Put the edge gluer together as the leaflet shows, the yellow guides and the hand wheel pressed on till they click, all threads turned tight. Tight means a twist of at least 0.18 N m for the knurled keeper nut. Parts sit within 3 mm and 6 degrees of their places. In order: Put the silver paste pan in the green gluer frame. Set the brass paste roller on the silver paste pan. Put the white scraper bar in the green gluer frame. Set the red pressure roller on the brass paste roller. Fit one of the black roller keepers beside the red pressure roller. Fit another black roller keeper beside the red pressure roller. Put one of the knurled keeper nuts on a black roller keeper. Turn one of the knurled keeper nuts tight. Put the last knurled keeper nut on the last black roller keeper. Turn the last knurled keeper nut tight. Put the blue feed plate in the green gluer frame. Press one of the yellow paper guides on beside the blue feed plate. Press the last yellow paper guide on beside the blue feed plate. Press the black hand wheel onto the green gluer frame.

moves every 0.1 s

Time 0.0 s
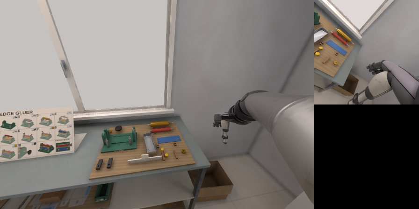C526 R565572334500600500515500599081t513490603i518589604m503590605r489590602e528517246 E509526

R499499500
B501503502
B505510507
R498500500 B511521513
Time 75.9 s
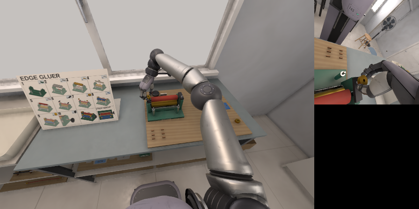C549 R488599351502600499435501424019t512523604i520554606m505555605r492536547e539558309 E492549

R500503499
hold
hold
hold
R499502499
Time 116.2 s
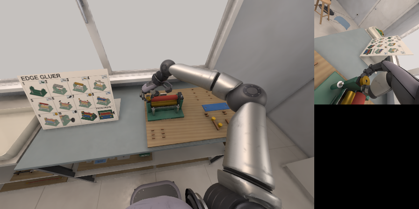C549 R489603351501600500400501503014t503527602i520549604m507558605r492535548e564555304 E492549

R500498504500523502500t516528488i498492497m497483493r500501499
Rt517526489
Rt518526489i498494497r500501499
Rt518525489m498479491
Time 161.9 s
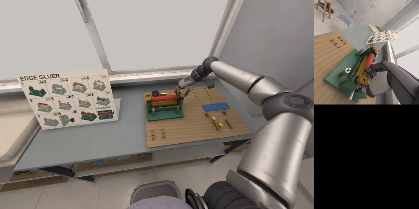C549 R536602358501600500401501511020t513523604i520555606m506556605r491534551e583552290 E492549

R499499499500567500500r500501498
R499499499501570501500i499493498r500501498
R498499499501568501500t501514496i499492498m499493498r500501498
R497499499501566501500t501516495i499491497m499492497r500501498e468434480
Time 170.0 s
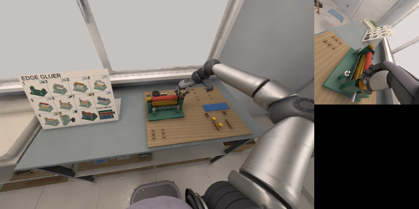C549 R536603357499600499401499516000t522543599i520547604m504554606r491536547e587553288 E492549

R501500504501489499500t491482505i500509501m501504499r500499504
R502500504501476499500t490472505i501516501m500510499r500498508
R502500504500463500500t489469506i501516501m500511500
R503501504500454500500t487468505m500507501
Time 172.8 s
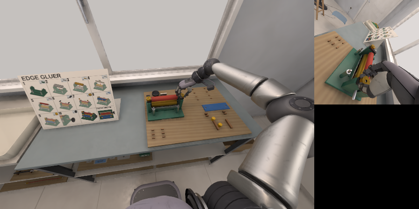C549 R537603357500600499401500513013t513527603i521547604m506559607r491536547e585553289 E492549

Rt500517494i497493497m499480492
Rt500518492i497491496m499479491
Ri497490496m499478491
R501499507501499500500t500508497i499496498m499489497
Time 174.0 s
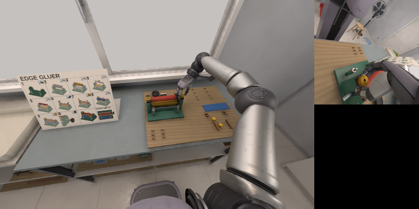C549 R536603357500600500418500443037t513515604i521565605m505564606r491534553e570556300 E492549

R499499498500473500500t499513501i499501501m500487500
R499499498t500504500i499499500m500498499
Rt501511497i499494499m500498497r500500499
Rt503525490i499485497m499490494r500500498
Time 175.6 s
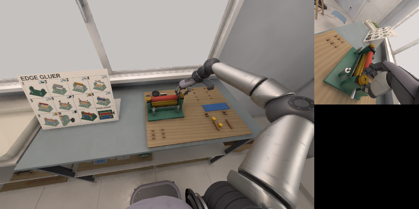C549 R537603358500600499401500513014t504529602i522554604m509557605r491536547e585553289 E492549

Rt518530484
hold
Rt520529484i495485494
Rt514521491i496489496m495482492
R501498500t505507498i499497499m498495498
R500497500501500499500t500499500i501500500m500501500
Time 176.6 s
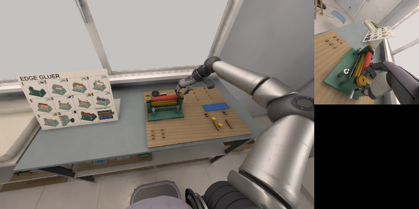C549 R536600357500600500401500511022t504525602i523559604m510561605r491536547e585552288 E492549

R522476500500514500500t506483502i498514501m497512500r500499504
R541487501500526500500t506478502i498520501m498518500r500499504
R558504502500537500500t505483501i498514500m497513500r500499504
R569517503500543500500r500499504e535517462
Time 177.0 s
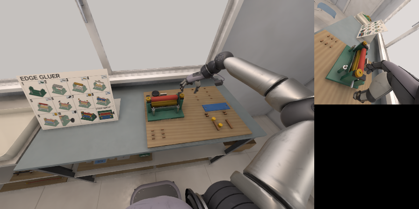C549 R547595358500600500406500533061t510504604i521577606m507578605r491535552e590551282 E492549

R573527503500546500500t502496500m498501500e533522462
R574533504500548500500r500500502e529526465
R573538504500547500500e524527468
R572541504500547500500
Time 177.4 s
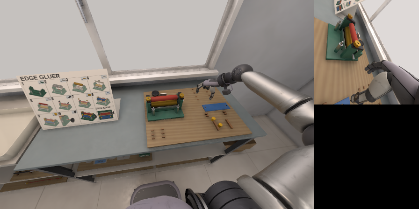C549 R570605359500600500435500576066t512500604i520578605m506579605r491534555e600558270 E492549

R570544503500545499500
R565545503500542499500
R552542502500534499500
R538535502500524499500
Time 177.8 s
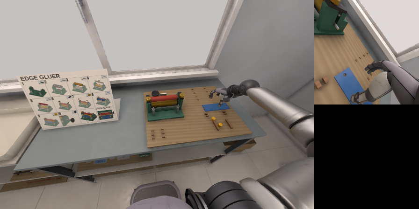C549 R591619360499600500476500597066t512500604i520578605m505579605r491534555e603565265 E492549

R522522501501514499500
R510511500
R503503500
hold
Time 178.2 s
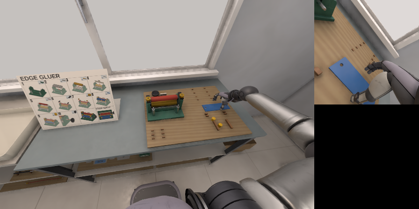C549 R597625361500600500488500599066t512500604i520578605m505579605r491534555e604566265 E492549

R499499500500500500500
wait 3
Ri499501500m500499500
Rt501497500i498504500m499487497
Rt500494500i495507500m499470485
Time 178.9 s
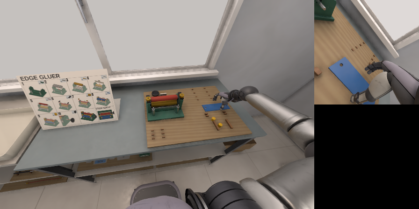C549 R597625361500600500488500599066t512499604i519580605m505575605r491534555e604566265 E492549

Rt500491499i494508499m499462466
Rt500493499i495506499m500473463
Ri498503499m500489474
Ri499501500m501498489
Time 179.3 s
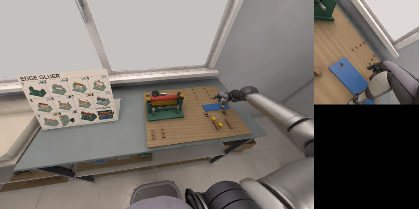C549 R597625361500600500488500599060t512490603i513589604m504537566r491534555e604566265 E492549

Rm501499496
Ri499499500
Rt500507501i499492500
Rt500511497i499485491
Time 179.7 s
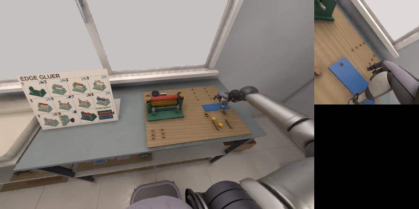C549 R597625361500600500488500599053t513494604i512582605m505536562r491534555e604566265 E492549

Rt500512494i500489493
Rt500507493
Rt500504494i500499497
Rt500503500i501496499
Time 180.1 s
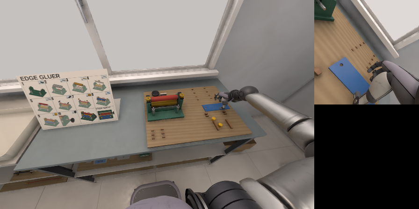C549 R597625361500600500488500599038t513504597i512573596m505536562r491534555e604566265 E492549

Rt500509500i501491497m500500498r500500498
Rt500501499i501500500m500501500r500499500
Rt500504498i500498500m500500499r501500500
Rt500497497i499505500m500500501r500500501
Rt500497498r500500501
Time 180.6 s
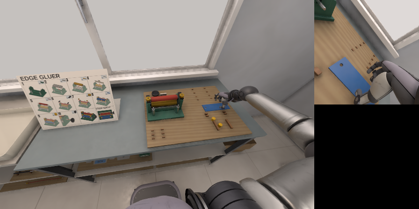C549 R597625361500600500488500599032t513509596i513569596m505537561r492534555e604566265 E492549

hold
hold
R499511501
R499522503500499500500
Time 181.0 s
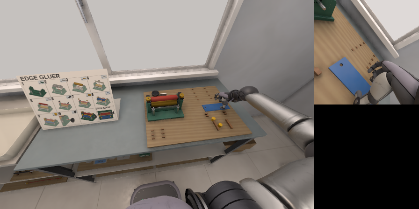C549 R597625361500600500488500599036t513506595i512573595m505536562r491534555e603566265 E492549

R499527503
R499524502
R499514500
R499507499
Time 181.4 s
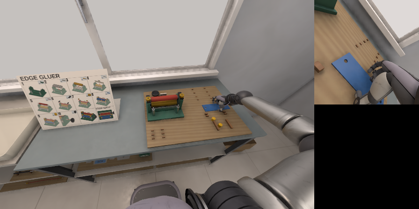C549 R597633362500600500487500599036t513506595i512573595m505536562r491534555e602565268 E492549

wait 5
R499500500
hold
hold
hold
R499502500t501505496i501495496
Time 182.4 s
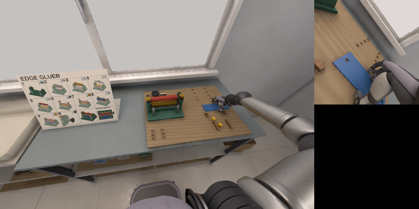C549 R597634362500600500487500599036t512506594i512572595m505536562r491534555e602565269 E492549

R499504500
Rt500504497i500498498
Rt499504501i500496500r500500499
R499501500m500500498r500500498
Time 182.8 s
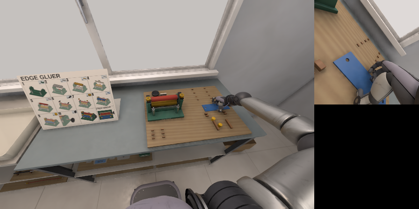C549 R597634362500600501487499599032t513508592i513570592m505536562r491534555e602566269 E492549

R499500500
Rt500504501m500500497r500500498
R499499499
hold
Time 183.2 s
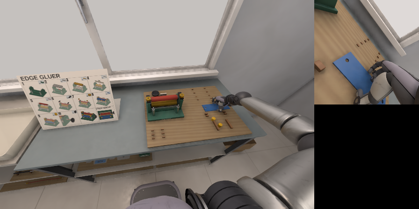C549 R597634362500600500487500599032t513508593i513570593m505537559r491534553e602565269 E492549

R499497499
R499494500
R499490500
R499485500t501505499i501495499m500500499r500501499
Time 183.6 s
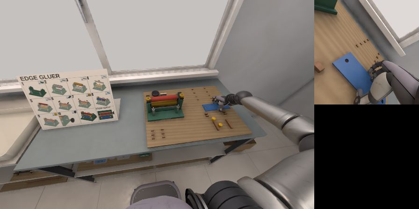C549 R597632362500600500487500599032t513509593i513569593m505536559r491534553e602565268 E492549

R499483499t501506498i501494498
R500486499m500500498r500501498
R500491499t500508499i501493498
Rt500509499i501492498
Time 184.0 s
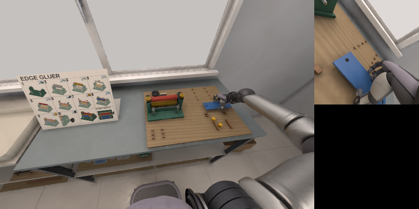C549 R597629362500600500487500599032t513509593i513569592m505537557r491535551e603565267 E492549

Ri501491498m500501499r500500499
Rt500510498m500501499r500500499
Rt500511498i501490497m500500498r500500498
R498491500
R495477499t500512498i502488497m500500498r500501499
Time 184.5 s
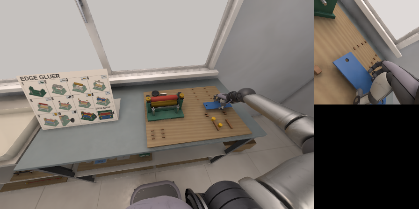C549 R597628362500600500487500599032t513509593i513570592m505537555r491535549e603565267 E492549

R489462498e503499492
R480454495499500500500t500514497i502487496r500501499e503497491
R471452493e503498490
R463455491e501494495
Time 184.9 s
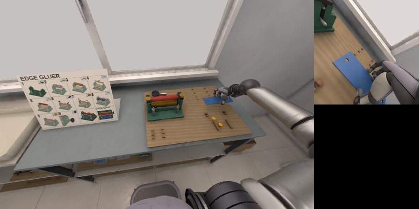C549 R591614360500600500487500599032t513509593i513570592m505537554r491536548e603564264 E492549

R457459490e500493497
R452464489e499492499
R449468488e498492502
R447472487499499500500
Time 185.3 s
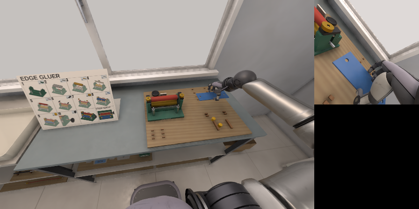C549 R576603357500600499487501599032t513509593i513570592m505537554r491536548e603562263 E492549

R446475487m500501499r500500499
R445479487
R443481487
R443484487499500501500
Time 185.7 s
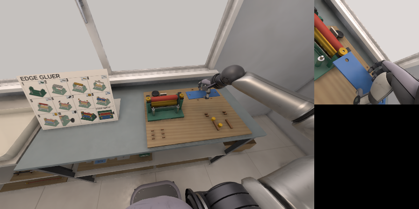C549 R558596353500600499487501599032t513509593i513570592m505538553r491536547e601555266 E492549

R442487487
R442490486
R441494486e479473516
R441497486e476474518
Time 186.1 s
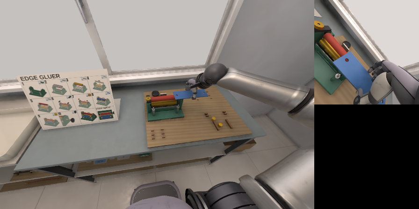C549 R540593349499600498487502599032t513509593i513570592m505538553r491536547e595546270 E492549

R441502487e473475520
R442507487499500500500e470476521
R444515487
R448523488499499501500
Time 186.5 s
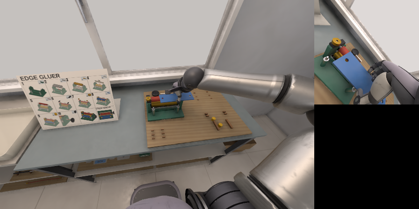C549 R522596345500600497487503599032t513509593i513570592m505538553r491536547e586537277 E492549

R457531489
R470536492
R482532495
R492521497
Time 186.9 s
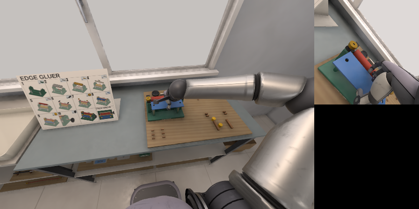C549 R513606343499600497486503599032t513509593i513570592m505538553r491536547e578535284 E492549

hold
hold
hold
hold
R499503503503500500500
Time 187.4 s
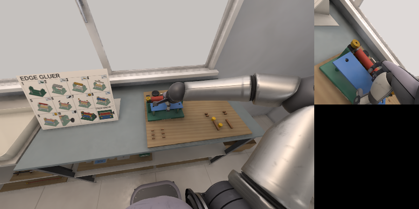C549 R512608343499600497486503599032t513509593i513570592m505538553r491536547e577536285 E492549

R499507505505501499500
R499509506507500500500
R499508505507500500500
R499506503507500501500
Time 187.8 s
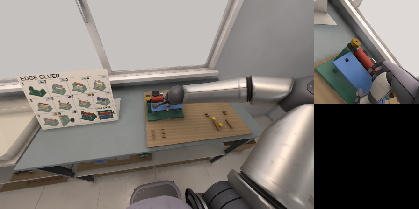C549 R512611345499600503486497599032t513509593i513570592m505538553r491536547e576536286 E492549

R500505501507500501500
R499505499507500501500
R499505498506500501500
hold
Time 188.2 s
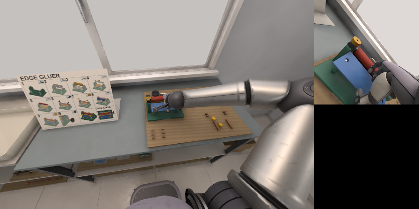C549 R512613345498599510486490599032t513509593i513570592m505538553r491536547e577538286 E492549

R499502499503500500500e499499501
hold
hold
R499498499500500500500
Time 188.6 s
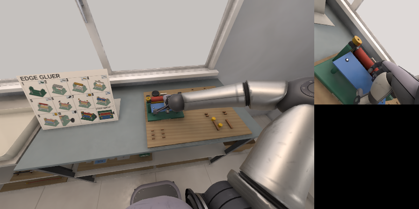C549 R512614345497599513487487598032t513509593i513570592m505538553r491536547e577538287 E492549

hold
hold
hold
Rt500507499i500493499
Rt499500500i500499500
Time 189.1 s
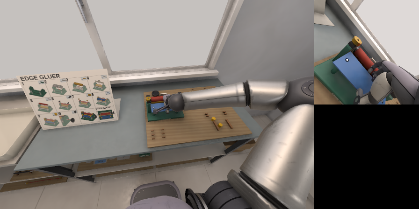C549 R512613345497599512487487598033t513509593i513570592m505538553r491536547e577538287 E492549

Rt501498501i500502502
Rt500498502
Ri500502502m500499502r500499502
Ri500501501m500499505r500499504
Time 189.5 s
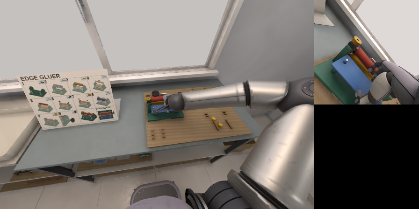C549 R512613345497599512487487598035t513507594i513572595m505538554r491536548e577538287 E492549

R499496498m500498506r500499504
R500488495m500499506r500499505
R500482492m500500504r500499504
R500478490m500500503r500499504
